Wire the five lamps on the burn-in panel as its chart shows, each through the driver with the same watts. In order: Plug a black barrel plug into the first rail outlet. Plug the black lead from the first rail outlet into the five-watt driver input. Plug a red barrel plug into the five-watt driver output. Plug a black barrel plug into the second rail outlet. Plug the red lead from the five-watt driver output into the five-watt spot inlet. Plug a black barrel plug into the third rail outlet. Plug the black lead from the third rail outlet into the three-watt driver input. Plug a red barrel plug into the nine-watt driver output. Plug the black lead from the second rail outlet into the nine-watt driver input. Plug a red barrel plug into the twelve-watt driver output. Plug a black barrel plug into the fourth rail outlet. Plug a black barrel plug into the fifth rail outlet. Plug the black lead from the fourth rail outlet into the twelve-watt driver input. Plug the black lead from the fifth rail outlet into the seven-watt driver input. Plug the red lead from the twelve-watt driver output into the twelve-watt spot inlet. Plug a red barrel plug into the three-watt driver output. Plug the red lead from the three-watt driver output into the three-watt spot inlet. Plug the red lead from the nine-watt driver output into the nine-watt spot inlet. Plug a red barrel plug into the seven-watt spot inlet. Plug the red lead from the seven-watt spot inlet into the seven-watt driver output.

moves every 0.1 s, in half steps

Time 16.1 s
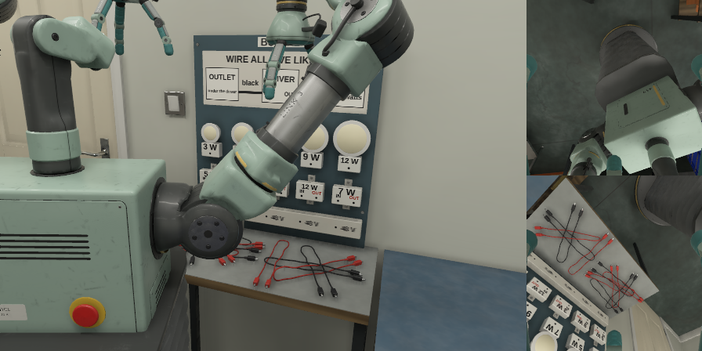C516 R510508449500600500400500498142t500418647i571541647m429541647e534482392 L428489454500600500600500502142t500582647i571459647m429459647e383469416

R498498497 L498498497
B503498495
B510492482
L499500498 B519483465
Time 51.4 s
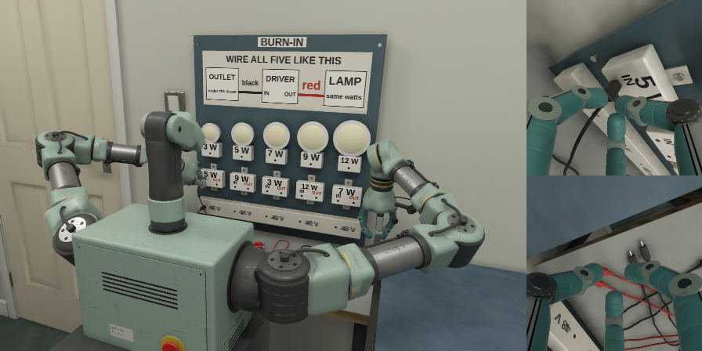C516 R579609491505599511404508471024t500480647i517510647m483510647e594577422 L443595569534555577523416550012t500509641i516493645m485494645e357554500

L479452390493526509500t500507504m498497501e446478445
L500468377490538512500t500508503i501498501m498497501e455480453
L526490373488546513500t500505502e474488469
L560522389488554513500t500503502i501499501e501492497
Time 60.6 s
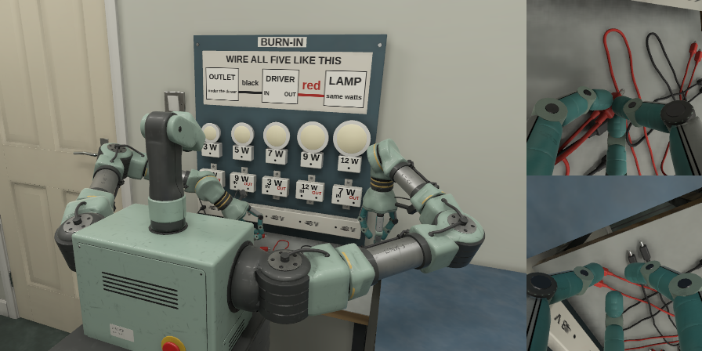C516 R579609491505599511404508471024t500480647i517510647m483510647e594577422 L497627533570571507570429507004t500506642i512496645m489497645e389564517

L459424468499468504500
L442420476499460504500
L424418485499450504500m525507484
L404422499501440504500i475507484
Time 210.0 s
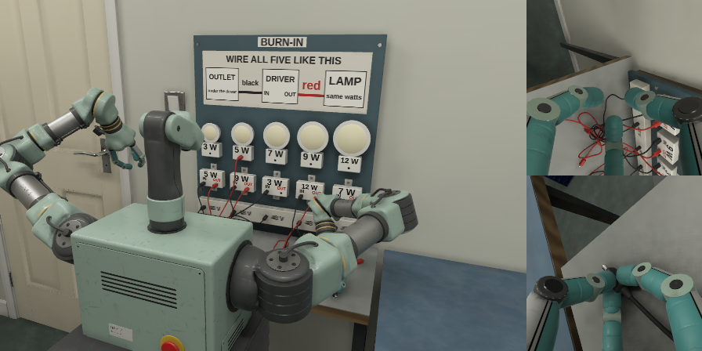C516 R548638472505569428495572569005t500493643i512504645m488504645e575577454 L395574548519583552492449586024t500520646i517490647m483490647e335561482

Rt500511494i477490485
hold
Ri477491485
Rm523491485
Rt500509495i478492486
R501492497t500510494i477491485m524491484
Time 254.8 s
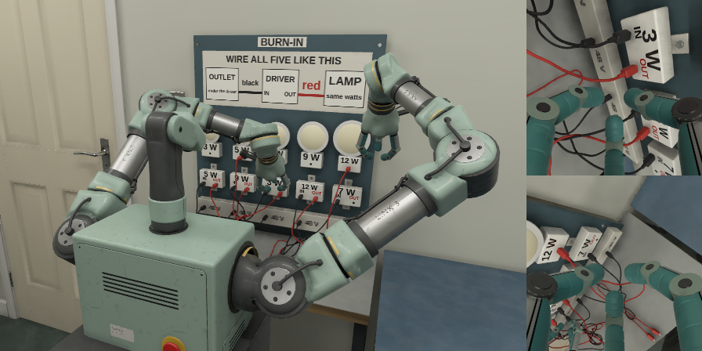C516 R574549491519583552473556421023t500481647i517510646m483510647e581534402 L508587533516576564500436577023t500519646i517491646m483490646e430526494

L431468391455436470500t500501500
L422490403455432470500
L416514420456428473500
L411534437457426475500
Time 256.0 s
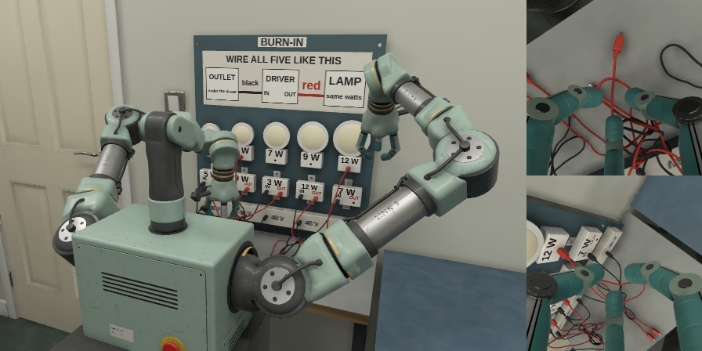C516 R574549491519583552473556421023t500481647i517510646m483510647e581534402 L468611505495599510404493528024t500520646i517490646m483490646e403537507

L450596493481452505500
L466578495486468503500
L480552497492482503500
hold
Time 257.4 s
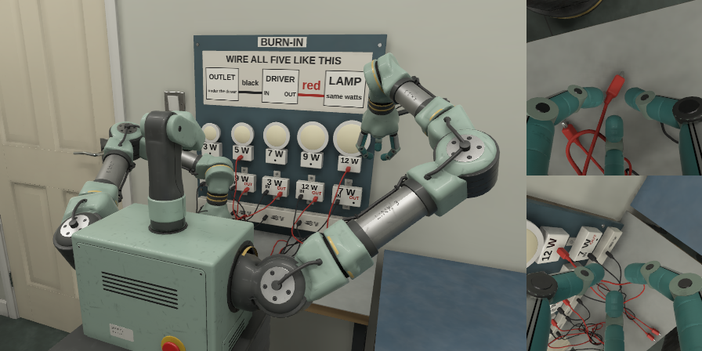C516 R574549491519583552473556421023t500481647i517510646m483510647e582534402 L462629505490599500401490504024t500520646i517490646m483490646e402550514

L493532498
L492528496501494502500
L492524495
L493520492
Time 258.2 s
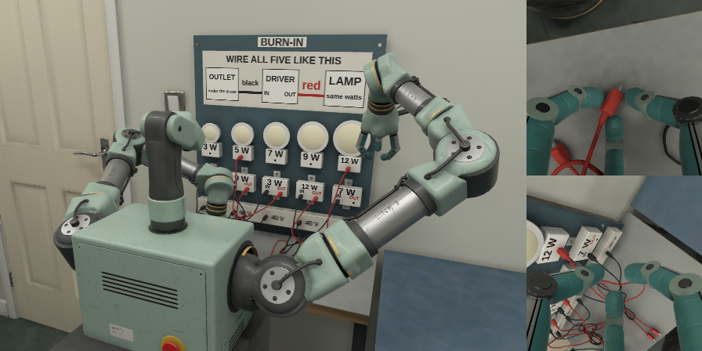C516 R574549491519583552473556421023t500481647i517510646m483510647e582534402 L461636504488599500401488500024t500520646i517490646m483490646e403554516

L497500499i496502500
L497502499t500496500i496502500m504502500
Lt500496500i496502500m504502500
L497502499t500499500i499501500m501500500
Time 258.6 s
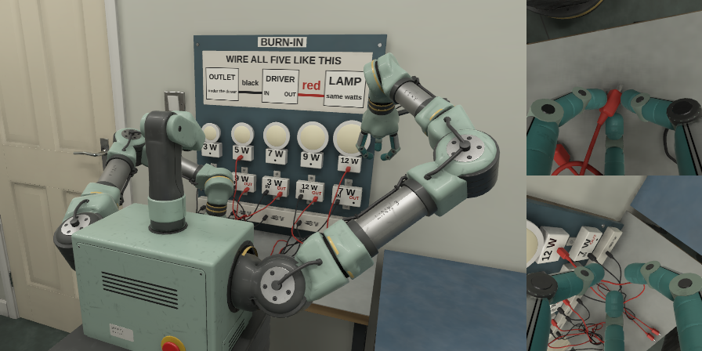C516 R574549491519583552473556421023t500481647i517510646m483510647e582534402 L461636504488599500401488500016t500515646i514492647m486492647e403555516

Lt500496498i493504496m507504496
Lt500489494i484509490m516509490
L497500499t500483490i476513484m524513484
hold
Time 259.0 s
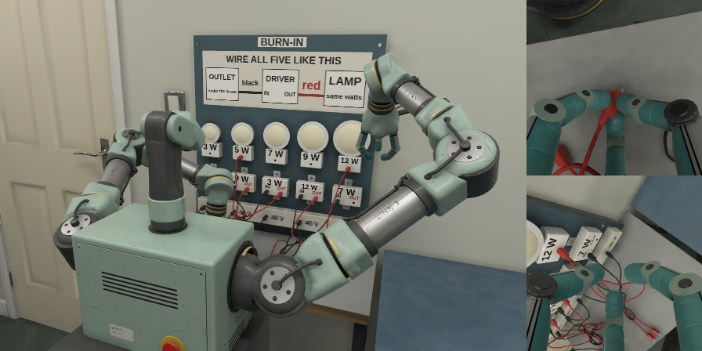C516 R574549491519583552473556421023t500481647i517510646m483510647e582534402 L461636504488599500401488500008t500510644i512495645m488495645e403555516

Li478509486m522510485
Lt500488493
Lt500489494i477508486
hold
L494494500
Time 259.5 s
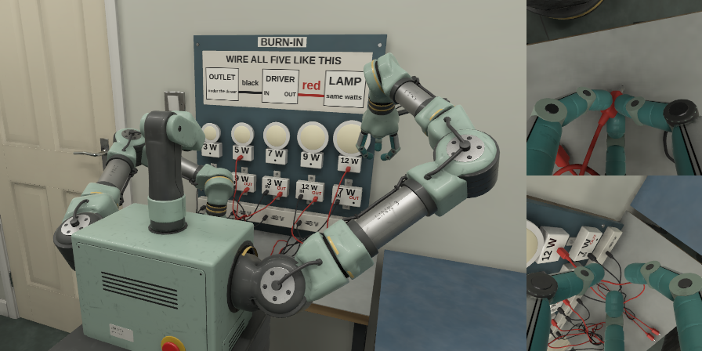C516 R574549491519583552473556421023t500481647i517510646m483510647e582534402 L461636504488599500401488500007t500509643i512496645m488495645e403555516

L486482503502502499500
L476472504502504499500
L470464507502506499500i477507485m523509485
L464456507504512501500t500491495i476507485
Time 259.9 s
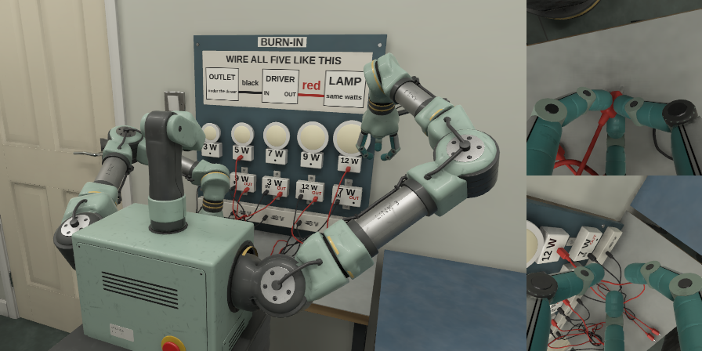C516 R574549492519583552473556421023t500481647i517510646m483510647e582534402 L459633505488599501401488501006t500508643i512496645m489495645e399553515

L459446511507520502500
L454432519512534504500m524508484
L448418525517550506500
L443410531521562510500
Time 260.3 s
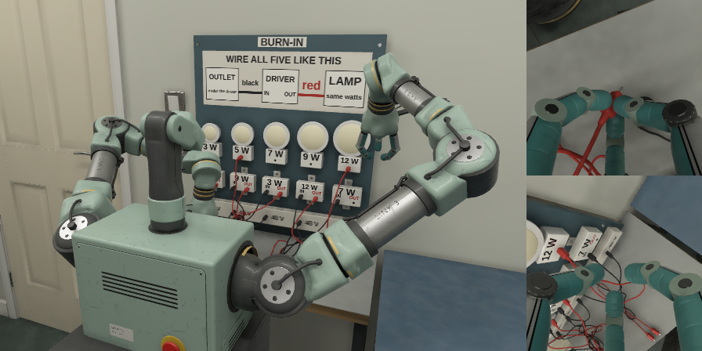C516 R574549491519583552473556421023t500481647i517510646m483510647e582534402 L451622509487599510403486520006t500508643i512495645m489495645e392545510

L445406535524570515500i475507484e451422441
L447406536526574518500t500492496e456424437
L452408537525576523500
L455412535525576527500
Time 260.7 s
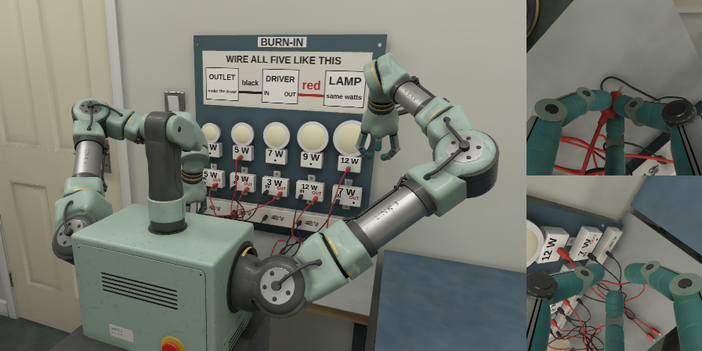C516 R573549491519583552473556421023t500481647i517510646m483510647e581534402 L443608515486595528420472553006t500508643i512495645m489495645e384533501

L460416536525574529500i475506484m525509483
L465418538525574533500t500493496i474506484
L468420539526572537500
L471422543525570540500
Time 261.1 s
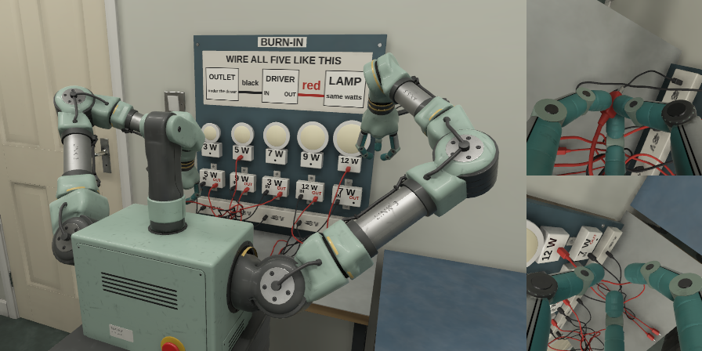C516 R573549491519583552473556421023t500481647i517510646m483510647e581534402 L437595522485587547453452574006t500508643i512495645m489495645e379525492

L476424545527568544500i474507483e481476464
L484426550525566546500e486488480
L493428556525564551500i474506483m526508482e494498494
L504432563525560552500t500494497e506496500
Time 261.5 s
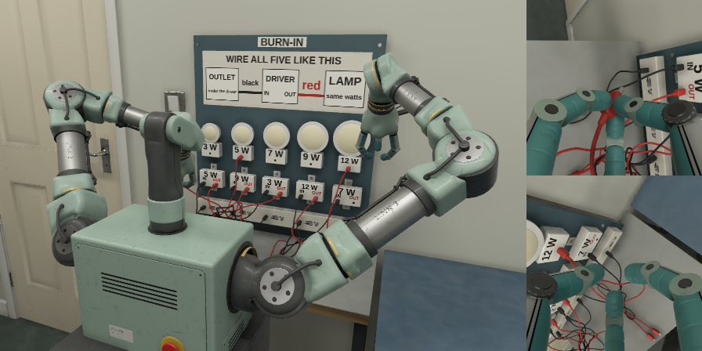C516 R573549491519583553473556421023t500481647i517510646m483510647e581534402 L435585530485577562490437577006t500508643i512495645m489495645e376522487

L516438569526558554500
L529446574526556559500
L538452582526554561500
L543462589524550561500t500495497
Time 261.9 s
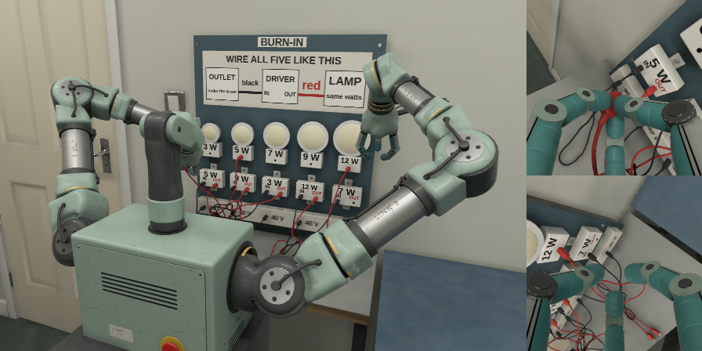C516 R573549491519583552473556421023t500481647i517510646m483510647e581534402 L440575544485561578538431562006t500508643i512495645m489495645e381519486

L546470596524544559500
L541480596522536554500
L537486591518528543500i473505483
L531492580514520531500t500495498
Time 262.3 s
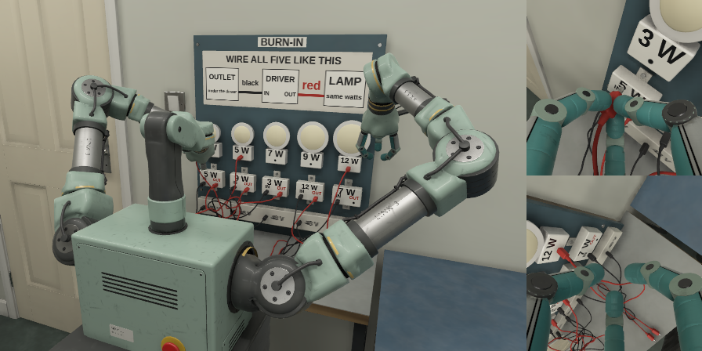C516 R574549491519583552473556421023t500481647i517510646m483510647e581534402 L447571559485548587567440544006t500508643i511495645m489495645e391518489

L525494568509514520500
L517496551507508512500t500496498
Lm526507482
L503498514
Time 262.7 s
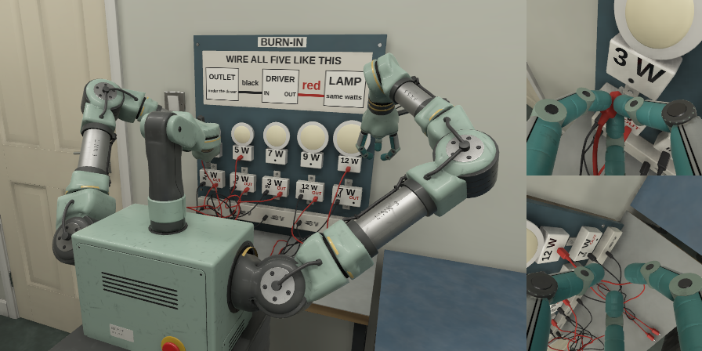C516 R574549491519583552473556421023t500481647i517510646m483510647e581534402 L450571567486544589573444539006t500508643i511495645m489495645e396520492

hold
hold
Li473504483
L497498499500502500500t500497498
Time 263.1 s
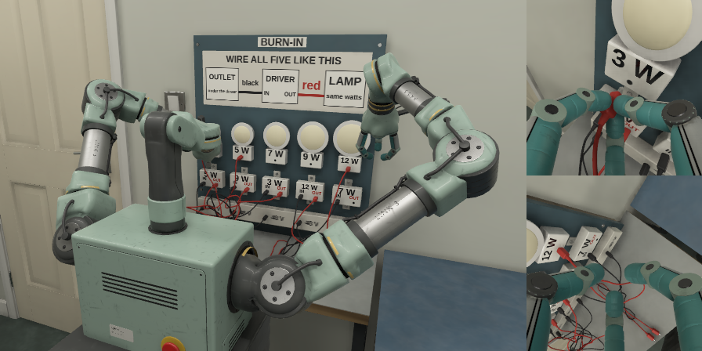C516 R574549491519583553473556421023t500481647i517510646m483510647e581534402 L450571567486544589573444539006t500508643i511495645m489495645e396521492

L497498503496512501500m527507482
L497496510492522503500t500497499
L499496515492520503500
L500496517t500497499
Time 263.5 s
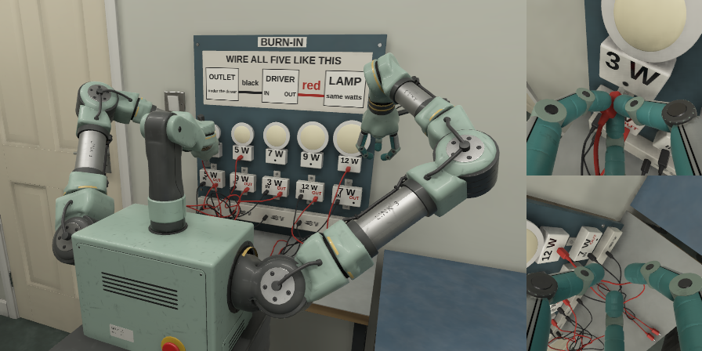C516 R574549491519583553473556421023t500481647i517510646m483510647e581534402 L450571569493546588577446534006t500508643i511495645m489495645e392522493

L504498518
L505498515m527506482
L503498509t500498499
L499498504
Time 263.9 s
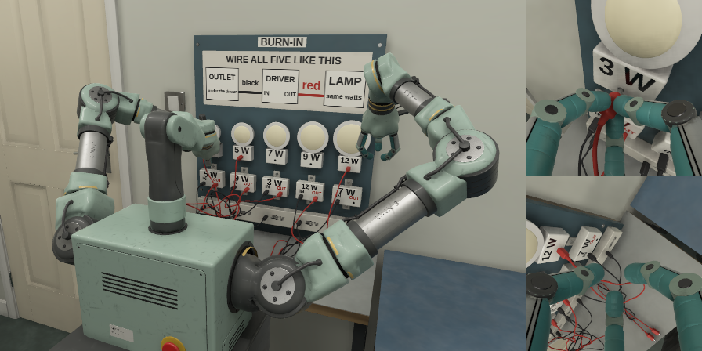C516 R574549491519583553473556421023t500481647i517510646m483510647e581534402 L451571571494547588578447533006t500508643i511494645m488494645e392523494

hold
hold
hold
L500498506t500498499i469507478m530509478
L502498510t500497499i468508477m531510477
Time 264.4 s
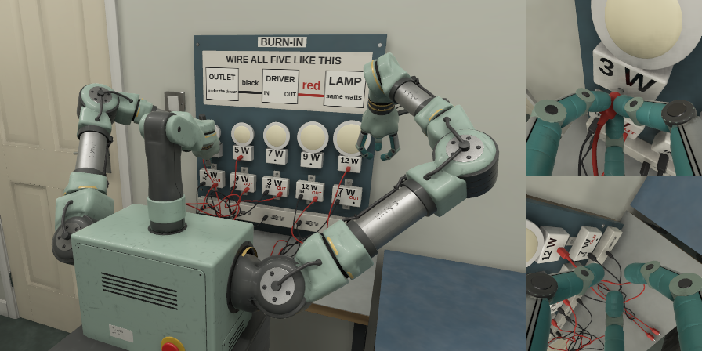C516 R573549491519583553473556421023t500481647i517510646m483510647e581534402 L451571571494547588578447533006t500508643i511494645m488494645e392523494

L503498514i470507478m530509478
L502498516i470506480m530508479
L502498518
L502500518
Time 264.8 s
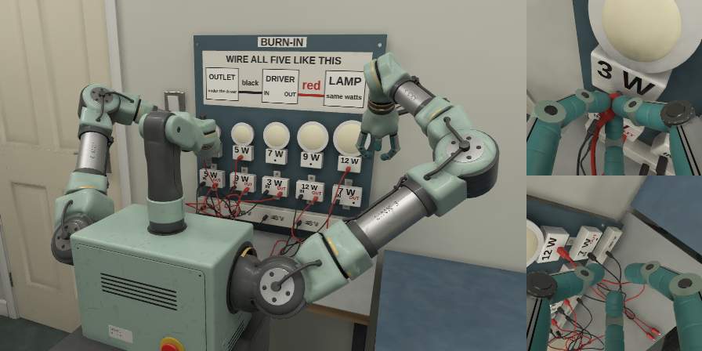C516 R573549491519583553473556421023t500481647i517510646m483510647e581534402 L452571572494547588578447534006t500506643i511493645m488493645e393524495

Li470507479
L502500516
L500500513t500499500m531509478
hold
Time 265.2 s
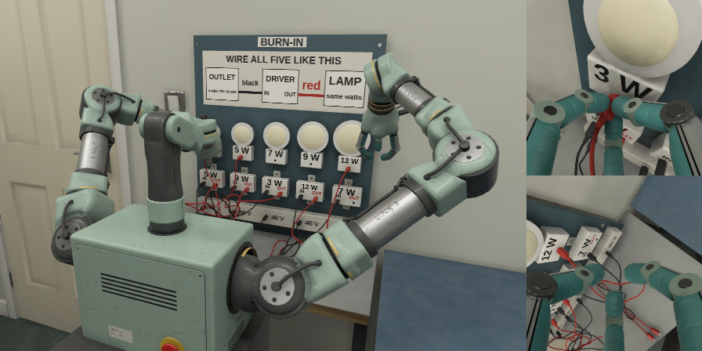C516 R574549491519583553473556421023t500481647i517510646m483510647e581534402 L452571573494547588578447534006t500506642i511492645m488492645e393524496

hold
Lt500500499
L498500507t500500499i484506491m516506491
L498498501t500500501i499500500m501500500
L497498497t500501500i501499500m499499500
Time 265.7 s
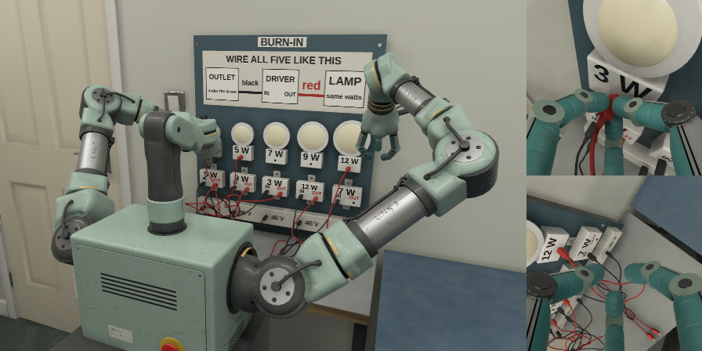C516 R574549491519583553473556421023t500481647i517510646m483510647e581534402 L452571573494547588578447533008t500506643i512492645m487492645e393524495

L496498495499500498500t500503501i502498500m498499500
L495494485t500504501i502499500m498499500
L495484468i501499500m499499500
L496474448499502503500t500501500
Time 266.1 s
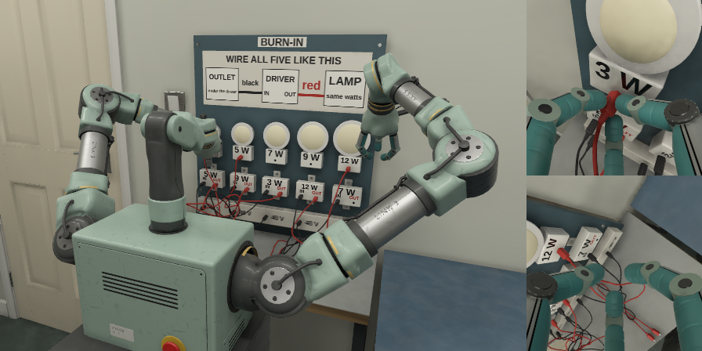C516 R574549492519583552473556421023t500481647i517510646m483510647e581534402 L452570571494547588578447534014t500510643i514491645m485491645e392524495

L499466432494504506500i499500500
L501464416485510516500t500504501i500500501e488474468
L506462400474520529500t500507502i502500501m499500501e484476468
L510470388463530539500t500507503e485478471
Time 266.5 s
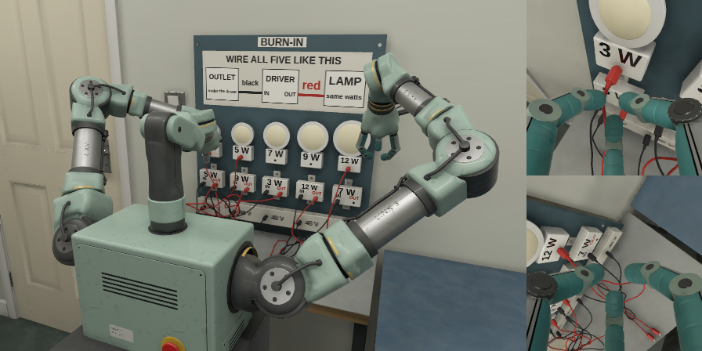C516 R574549491519583553473556421023t500481647i517510646m483510647e581534402 L453565558495554584584457532018t500515645i515491646m484491646e390519489

L514482382457538545500t500505502i502500500m499500501e495476470
L523500387454544549500t500503502i502499501m499500501
L531518397451550548500t500502501
L536536410451554546500
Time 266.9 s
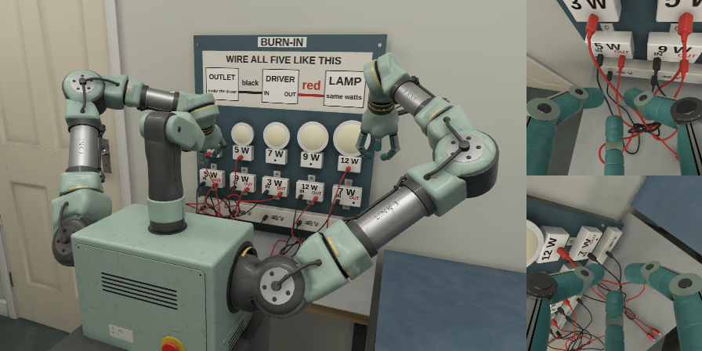C516 R573549491519583553473556421023t500481647i517510646m483510647e581534402 L457566540497572569598488517022t500519647i517490647m483490647e390515484

L537548425451556541500t500501500
L536560436452560537500
L538566446453562534500
L538572452451564530500
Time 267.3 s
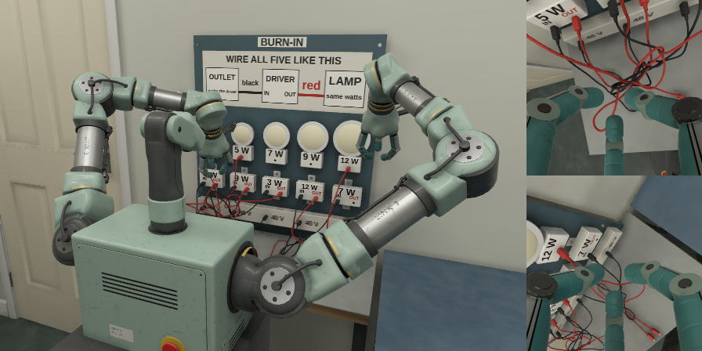C516 R574549491519583552473556421023t500481647i517510646m483510647e581534402 L462574531499586552599507490023t500520647i517490647m483490647e394516487

L538576458452566526500
L539580460453568522500
L539584462455570516500
L539590462455570512500
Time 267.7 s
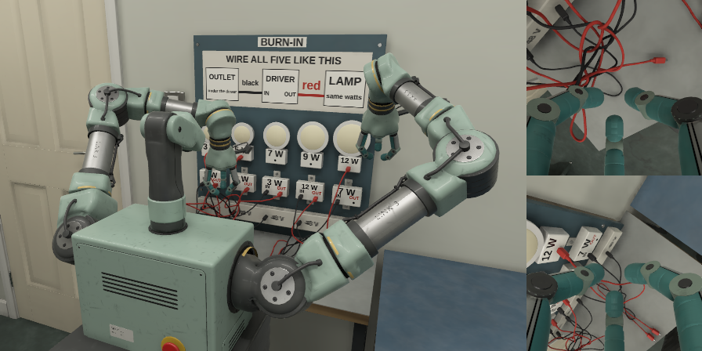C516 R574549491519583552473556421023t500481647i517510646m483510647e581534402 L469587524501596528587513453023t500520647i517490647m483490647e399523495

L539598460456572508500
L538602463457568505500
L535606466462564501500
L528598473468552499500
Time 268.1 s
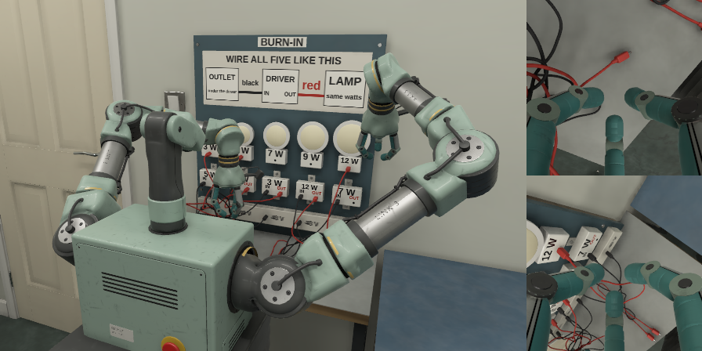C516 R574549491519583552473556421023t500481647i517510646m483510647e581534402 L476606517503600502559500420023t500520647i517490647m483490647e404534505

L520586480475538496500
L512564487484524497500
L505538492492514496500
hold
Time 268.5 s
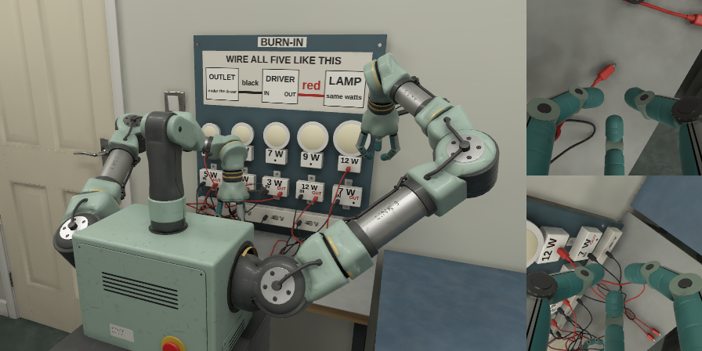C516 R574549491519583552473556421023t500481647i517510646m483510647e581534402 L478616514504600492547491412023t500520647i517490647m483490647e407543511

hold
hold
hold
L498510501
L498520501497498499500
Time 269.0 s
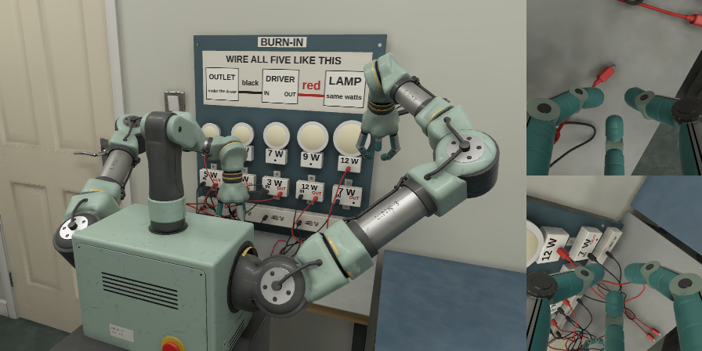C516 R574549491519583553473556421023t500481647i517510646m483510647e581534402 L479616514504600492547491412023t500520647i517490647m483490647e407544511

L499532503
L499536503495496498500
L499538504494496496500
L499538504494496496500
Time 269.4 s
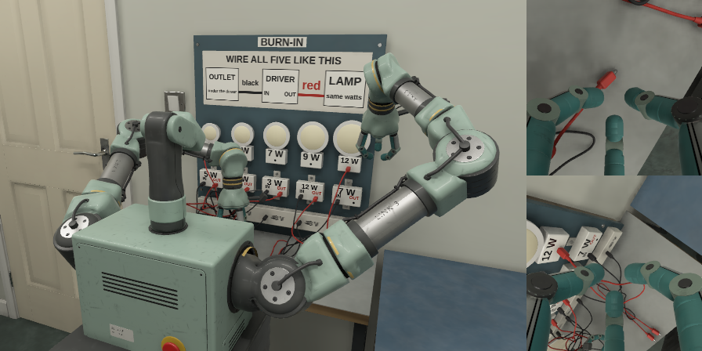C516 R574549491519583552473556421023t500481647i517510646m483510647e581534402 L479622515505599490548489413023t500520647i517490647m483490647e407548513

L499538504494496496500
L499538503
L499538503495498498500
L497536503497498497500
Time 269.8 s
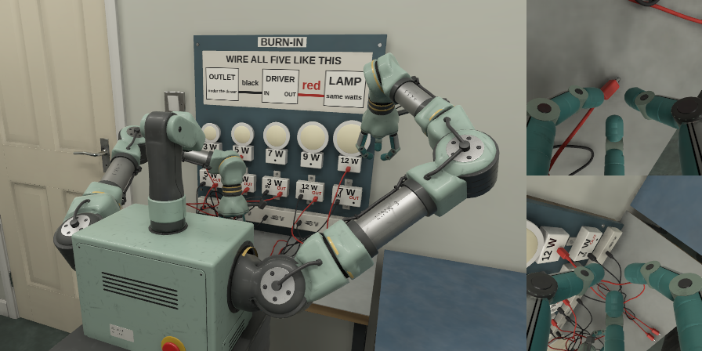C516 R574549491519583552473556421023t500481647i517510646m483510647e581534402 L479628515507599487549485414023t500520647i517490647m483490647e407553515

L497536503
L496534501
L497532499
L499524496
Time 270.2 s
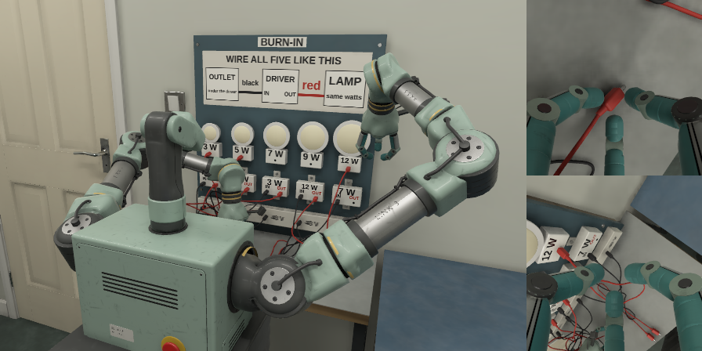C516 R574549491519583552473556421023t500481647i517510646m483510647e581534402 L479634516508599486550484415023t500520647i517490647m483490647e407557517

L499516496
hold
L499502498500500500500
Lt500495500i496503500m504502500
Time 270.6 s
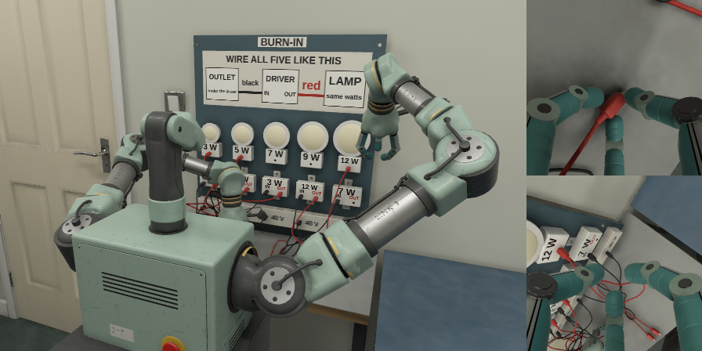C516 R574549491519583552473556421023t500481647i517510646m483510647e581534402 L479637516508599486550484415023t500520647i517490647m483490647e407558517

L497500499i495503500m505502500
L497500499t500495500i495503500m505503500
L497502499t500497499i496502498m503502498
Lt500492496i489506494m511506494
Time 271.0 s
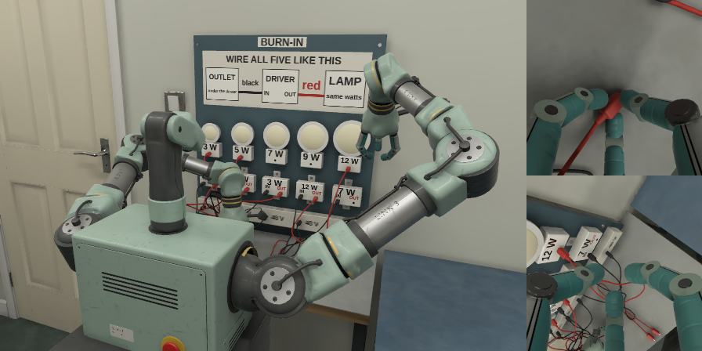C516 R574549491519583552473556421023t500481647i517510646m483510647e581534402 L479637516508599486550484415014t500515647i513492647m487493647e407559517

L497502499t500485492i481511487m519511487
Lt500482490i477513484m523513484e506498500
Li477512484m523512484
hold
